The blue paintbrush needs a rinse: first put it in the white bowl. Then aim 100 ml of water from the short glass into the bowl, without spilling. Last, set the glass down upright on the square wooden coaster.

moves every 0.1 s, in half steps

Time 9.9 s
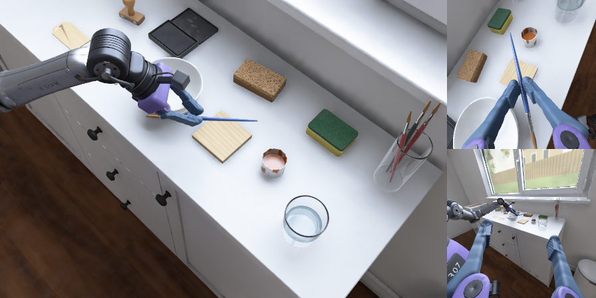C560 R489631213510507599592536488100e440687126 L492685377566575498495503400007e381673367

L496486571499462494500
L496484571499462494500
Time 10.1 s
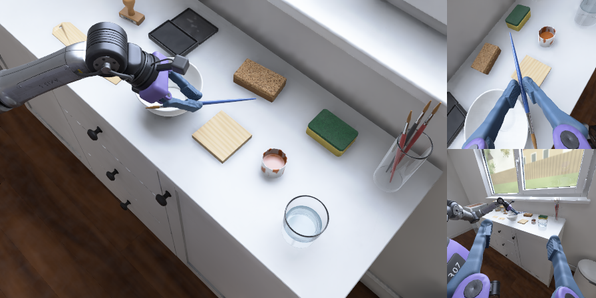C560 R490631213510507599592536488100e440687126 L491684385567574508509502400007e381673367

L496486571501464494500
L496486571501464494500
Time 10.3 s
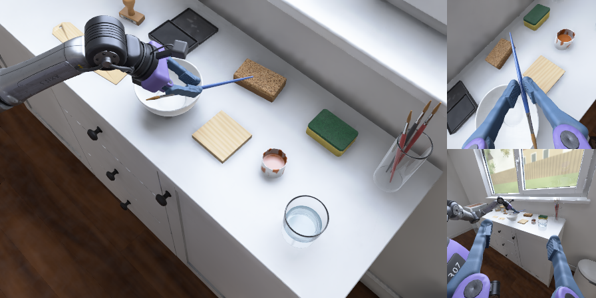C560 R490631213510507599592536488100e440687126 L491682393567572517523502403007e382673367

L496486571500462496500
L498486562500466496500
